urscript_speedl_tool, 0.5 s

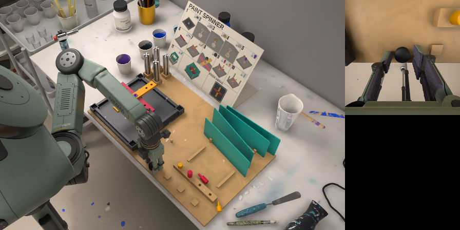R -81 1158 655, 0 100 0, 69 0 -73, 43. Camera 1195, -1 80 61, 100 1 0

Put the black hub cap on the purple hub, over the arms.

speedl(in_tool([0.000, 0.000, 0.008, 0.00, 0.00, 0.00]), a=5)
rq_move(209)
